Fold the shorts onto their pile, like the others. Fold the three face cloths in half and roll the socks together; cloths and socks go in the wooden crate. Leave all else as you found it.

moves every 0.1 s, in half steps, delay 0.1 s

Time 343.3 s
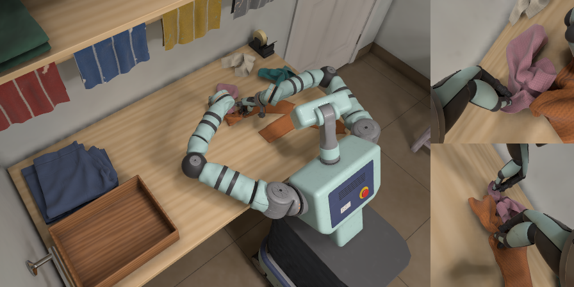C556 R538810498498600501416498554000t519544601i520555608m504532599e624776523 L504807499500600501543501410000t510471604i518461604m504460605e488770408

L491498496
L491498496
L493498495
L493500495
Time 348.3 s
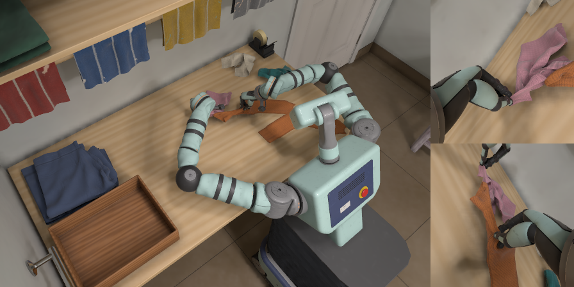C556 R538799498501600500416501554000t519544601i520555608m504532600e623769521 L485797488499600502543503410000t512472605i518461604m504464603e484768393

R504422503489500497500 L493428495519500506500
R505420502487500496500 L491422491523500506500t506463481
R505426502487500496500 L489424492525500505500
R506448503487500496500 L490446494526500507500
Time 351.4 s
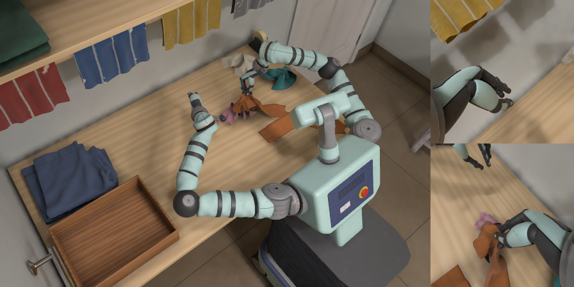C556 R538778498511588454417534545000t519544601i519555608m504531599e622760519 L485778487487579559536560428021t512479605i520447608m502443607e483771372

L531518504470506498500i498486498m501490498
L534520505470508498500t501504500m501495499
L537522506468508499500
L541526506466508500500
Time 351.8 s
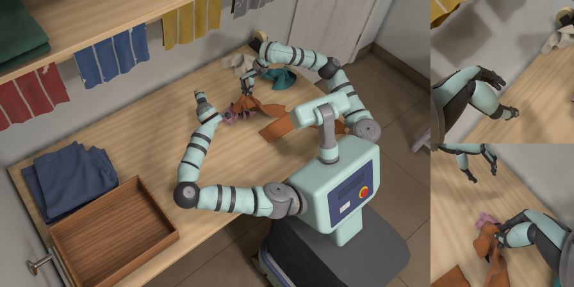C556 R538778499511588454417534545000t519544601i519555608m504531599e621760519 L491784487491591541533541415052t512493604i518429606m503429605e483768378

L545530508468510499500
L548534509470510495500
L549536508474508493500
L549536508478506493500
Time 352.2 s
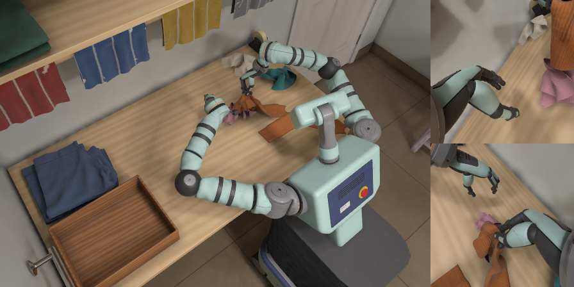C556 R539778499511588454417534545000t519544601i519555608m504531599e622760519 L501792489495598518527519406052t513493605i518428606m504428605e484767388

L544538506479506495500
L534540505482506496500
L521540505489504497500
L511538503495500498500
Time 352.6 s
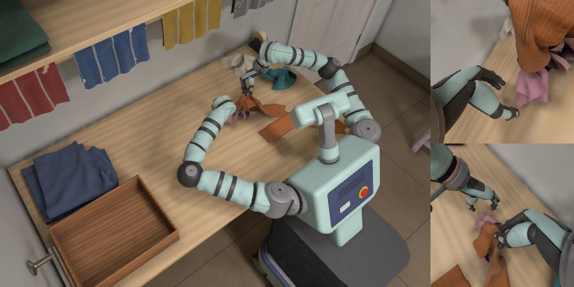C556 R539778499511588454417534545000t519544601i519555608m504531599e622760519 L510801490499600504523504403052t513493605i518428606m504428605e485768397

L507536501497500499500
L506528499
L504512498
hold
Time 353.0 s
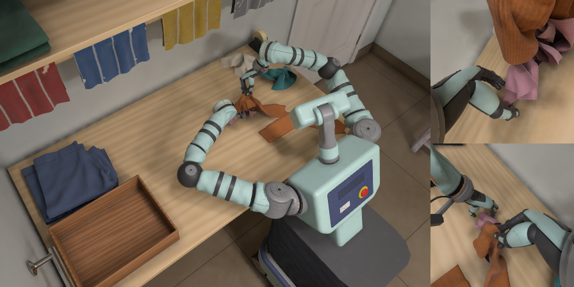C556 R539778499511588454417534545000t519544601i519555608m504531599e622760519 L511809490500600502523502403052t513493605i518428606m504428605e485771399

hold
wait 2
L502502499
L502506499
hold
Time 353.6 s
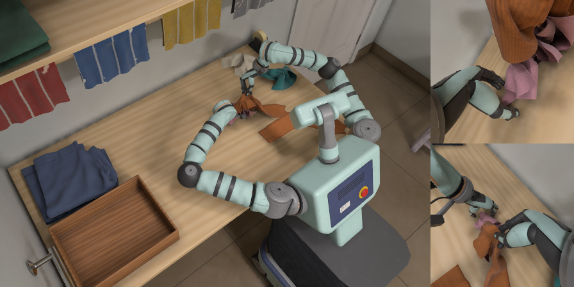C556 R539778499511588454417534545000t519544601i519555608m504531599e622760519 L511810490500600502523502403052t513493605i518428606m504428605e485772399

L501496497
hold
L502498499
hold
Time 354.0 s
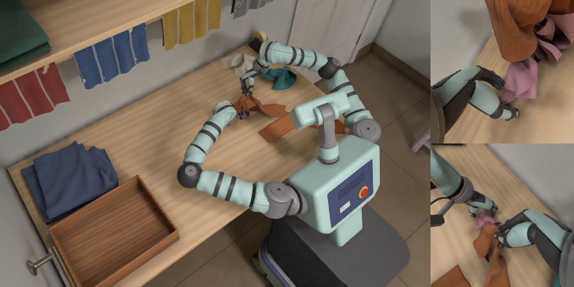C556 R539778498511588454417534545000t519544601i519555608m504531599e622760519 L511810490500600502523502403052t513493605i518428606m504428605e485772398

hold
L504498498
L504500498
hold
hold
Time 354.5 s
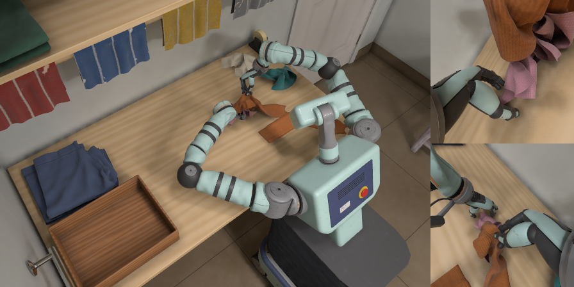C556 R539778499511588454417534545000t519544601i519555608m504531599e622760519 L511810490500600502523502403052t513493605i518428606m504428605e485772398

Lt500498500i500501500m500502500
Lt500494500i500504500m500505500
hold
Lt500495500i500504500m500505500
Lt500496500i500505500m500505500
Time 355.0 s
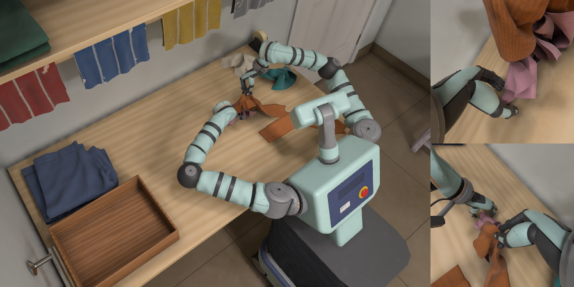C556 R539778499511588454417534545000t519544601i519555608m504531599e622760519 L511811490500600502523502403044t513489605i518431606m504433605e485772398

Lt500496500i500505500m500505500
Lt500496500i500505500m500505500
Lt500496500i500506500m500505500
Lt500496500i500506500m500505500
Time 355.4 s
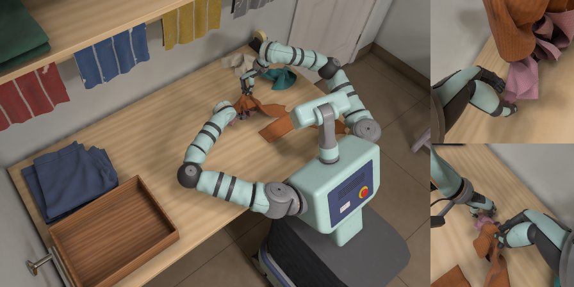C556 R539778499511588454417534545000t519544601i519555608m504531599e622760519 L511810490500600502523502403035t513486605i518437606m504439605e485772398

Lt500495500i500506500m500505500
Lt500495500i500507500m500505500
L502498499t500495500i500507500m500505500
L502500499t500495500i500507500m500505500
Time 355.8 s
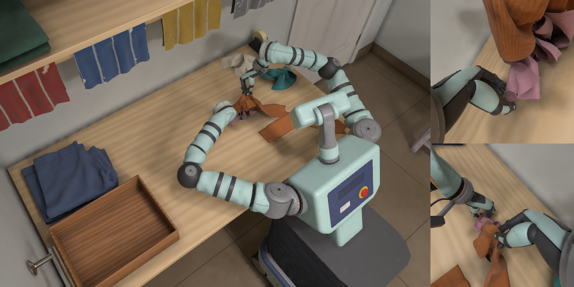C556 R539778498511588454417534545000t519544601i519555608m504531599e622760519 L511810490500600502523502403024t513481605i518445606m504445605e485772399

Lt500494500i500507500m500505500
Lt500493499i500508499m500505500
Lt500493499i500508499m500505500
Lt500493499i500507499m500505500
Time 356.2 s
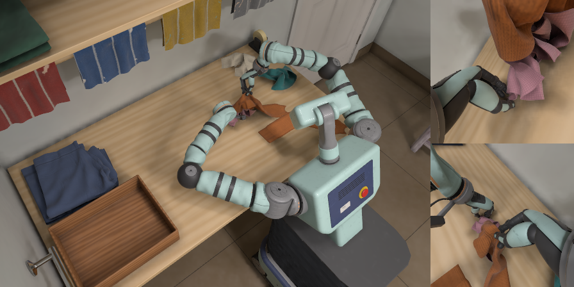C556 R539778498511588454417534545000t519544601i519555608m504531599e622760519 L511810490500600502523502403012t513477605i518453606m504451605e485772398

Li500506499m500505500
Lt500495500i500506499m500505500
L502498499t500495500i500505499m500505500
Lt500495500m500505500
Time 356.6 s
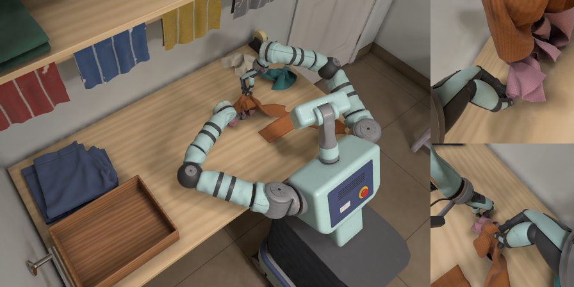C556 R539778498511588454417534545000t519544601i519555608m504531599e622760519 L511811490500600502523502403002t513473605i518459605m504457606e485772399

Lt500493500m500505500
Lt500492499
Lt500491499
Lt500490499
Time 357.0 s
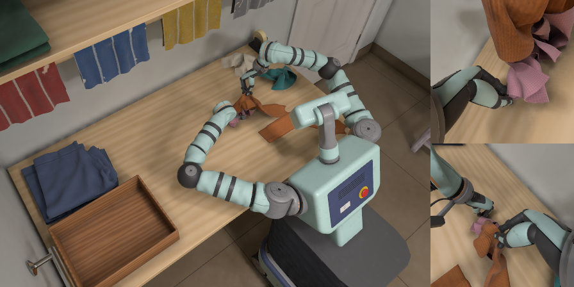C556 R539778498511588454417534545000t519544601i519555608m504531599e622760519 L511810490500600502523502403000t512471606i519459605m504462606e485772399

Lt501486495i498507497m500503498
Lt503473488i497516492m501508495
Lt506463478i496524486m501511492
Lt506463479i496525486
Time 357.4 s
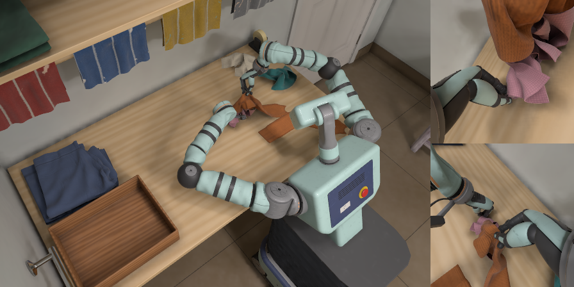C556 R539778499511588454417534545000t519544601i519555608m504531599e622760519 L511810490500600502523502403000t512468605i518458605m503464604e485772399

hold
Lm501508495
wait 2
R501500497505500502500 L489490497500498500500
R501502497509498504500 L477482494
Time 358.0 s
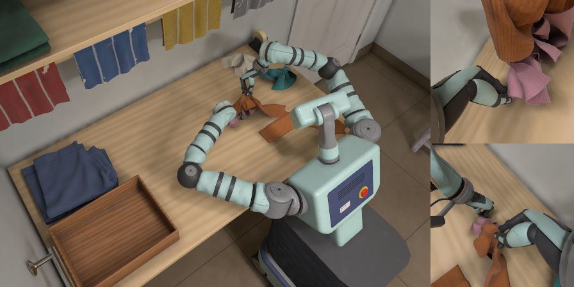C556 R539778499511588454417534545000t519544601i519555608m504531599e622760519 L511810490500600502523502403000t512467605i518459605m504466603e485772399

R501502493512498505500 L469476492500498500500
R500504491516498505500 L463474490498496501500
R499506489517496507500 L457478491
R496508488517494507500 L454482490500496500500
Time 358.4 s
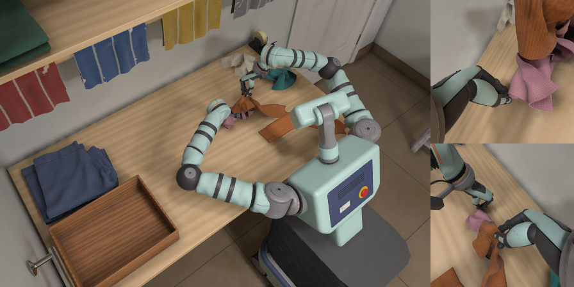C556 R538780498509593463416527547000t519544601i519555608m504531599e622760519 L504806489500600501525501403000t512467605i518459605m504466603e484771395

R492510484515490503500 L450486490
R488510477516486501500 L446488488501498502500
R482512471517484502500 L444488488501498502500
R481512467515484503500 L444490488500496500500
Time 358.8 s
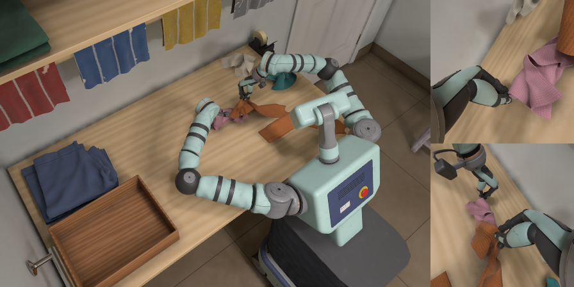C556 R536783495508597476412518543000t519544601i519555608m504531599e620761518 L492804487500600502527502404000t512467605i518459605m504466603e484770391

R478512462514484502500 L447492489
R476512458513484502500 L450492490
R476514458513486502500e461520482 L452494489501498502500
R477514460512488501500 L457494491
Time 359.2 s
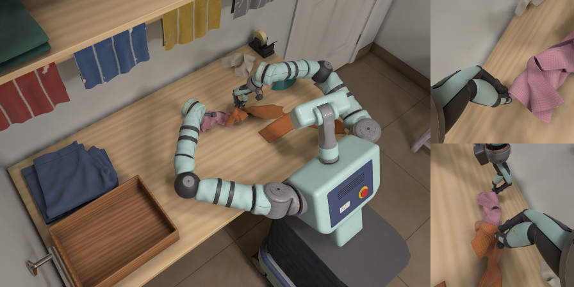C556 R530786487509599488407512534000t519544601i519555608m504531599e613762515 L479802484500600501528501404000t511467605i518459605m504466603e483771388

R479510464510488502500 L462496493
R482508471508490503500 L469496493500498500500
R492504484 L485496497
R499498494
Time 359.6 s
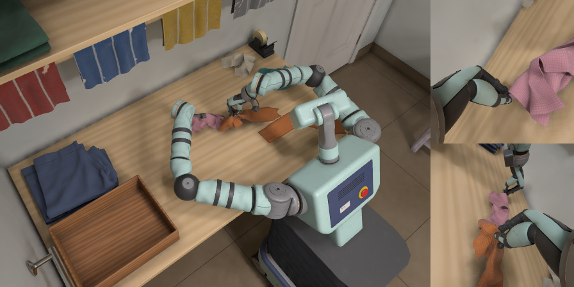C556 R525789480509600497404509526000t519544601i519555608m504531599e606764511 L470802483500600502530502404000t511467605i518459605m504466603e483772387

hold
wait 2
L502496499
hold
hold
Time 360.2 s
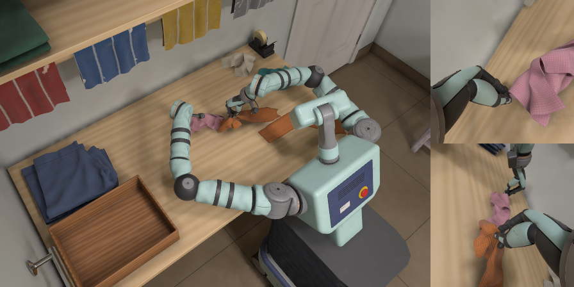C556 R524789479509600497404509526000t519544601i519555608m504531599e605764510 L469802483500600502530502405000t511467605i518459605m504466603e483772387

R500502496501498502500 L495490491500498500500
R497506490501496502500 L485486481500496500500
R494506488501496502500 L479484473500496500500
R494508488501496502500 L477484469498494501500
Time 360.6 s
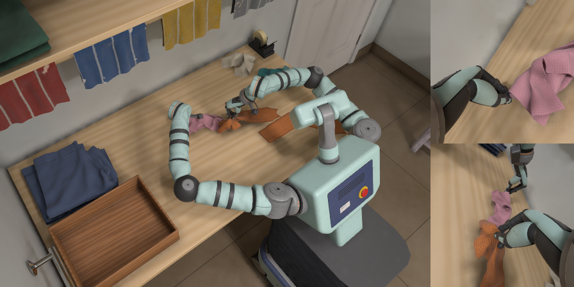C556 R523791478508600498403508524000t519544601i519555608m504531599e604765510 L467801480500600502532502405000t511467605i518459605m504466603e483771385

R493510486501496502500 L474482468498494501500
R492512484501496502500 L472482467501494502500
R491512482502494504500 L470482464501494502500
R488512481500494504500 L468482460500492500500
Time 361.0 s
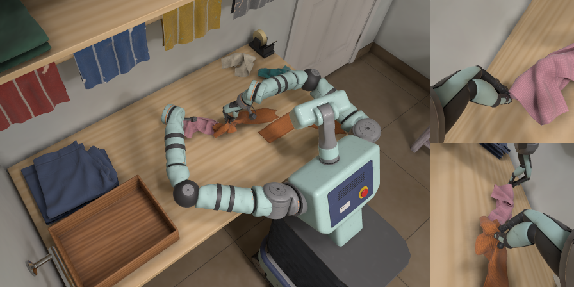C556 R521794475507600499402507521000t519544601i519555608m504531599e602767509 L460798473499600502536502407000t511467605i519459605m504466603e483770380

R487512480500494504500 L464482458500492500500
R487512480502494504500 L464484458498492501500
R487512480502494504500 L464486458498492501500
R486514478499494503500 L463486456500492500500
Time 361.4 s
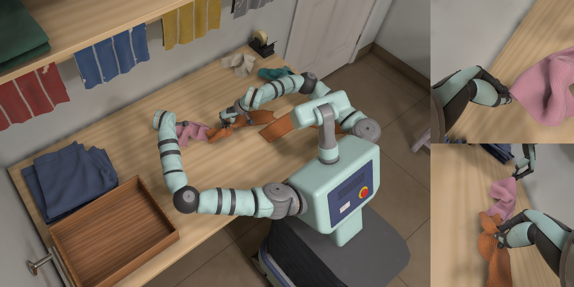C556 R517797470504600500401504516000t519544601i519555608m504531599e599770507 L452795464499600501541501409000t511467605i519459605m504466603e484768374

R485512476499494503500 L463488456500492500500e502492483
R485512476499494503500 L463490456498492501500
R486510478499494503500 L466490457498494501500
R486510478501494502500 L465490459501494502500
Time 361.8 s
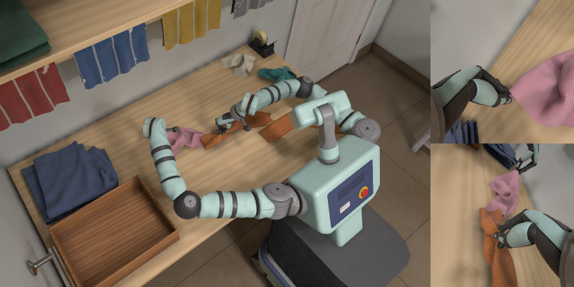C556 R513801465503600500401503512000t519544601i519555608m504531599e596773504 L443793454499600501547501412000t511467605i519459605m504466603e485766369

R484508479502494504500 L468490460501494502500
R486508478500494504500 L470492464500494500500
R488508481499496503500 L473492466500494500500
R489506483501496502500 L475494470498494501500
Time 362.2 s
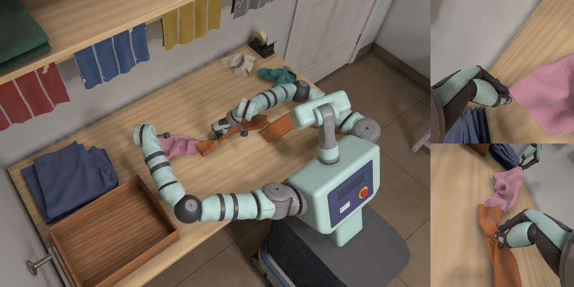C556 R509804461501600500400501507000t519544601i519555608m504531599e592775501 L435792446499600501550502414000t511467605i519459605m504466603e485766365

R490504485501496502500 L479496473498494501500
R493504486 L484496477
R498500492498498501500 L491494487
R501498497
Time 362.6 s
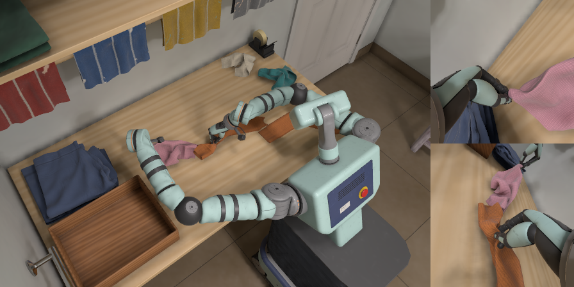C556 R506805457500600500400500505000t519544601i519555608m504531599e590777498 L430792440499600501553501415000t511467605i519459605m504466603e486766363

hold
hold
hold
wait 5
L504500512502502499500
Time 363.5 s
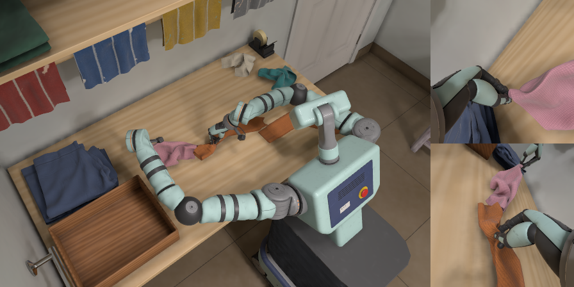C556 R506805457500600500400500505000t519544601i519555608m504531599e590777498 L430792440499600501553501415000t511467605i519459605m504466603e486766363

L505506522502504499500
L504510529500506500500
L503510532501508502500
L505510536501508502500
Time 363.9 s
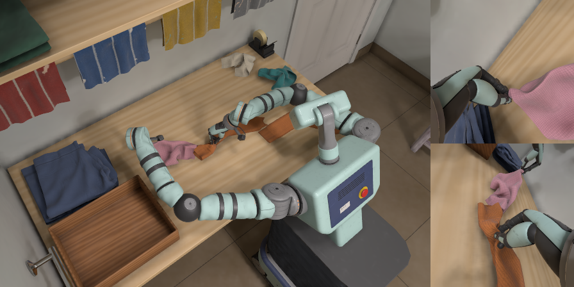C556 R506805458500600500400500505000t519544601i519555608m504531599e590777498 L430794445500600501550501413000t511467605i519459605m504466603e485767367

R504498498 L509512538500508500500
L510512540500508500500
L510512545501510502500
R504498498 L512512545501510502500
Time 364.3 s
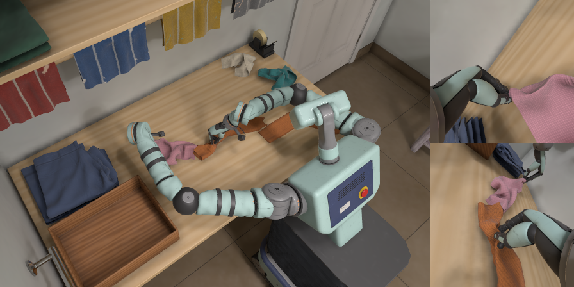C556 R506806457500600500400500505000t519544601i519555608m504531599e590777498 L431798454499600501544502410000t511467605i519459605m504466603e483770374

L515512546500510500500
R504500498 L516512548502512499500
R503500501 L519512549503512501500
L521510550501514502500
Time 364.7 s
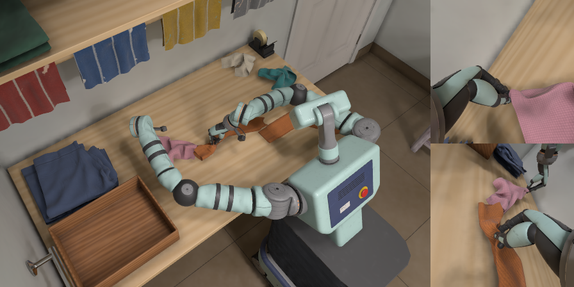C556 R506806457500600500400500504000t519544601i519555608m504531599e590777498 L434801465500600502536502407000t511467605i519459605m504466603e483773382

R504498498 L522510551500516500500e504508559
R504500498 L525510552500516500500
R503500501 L527508551501514502500
R503500501 L529506548501514502500
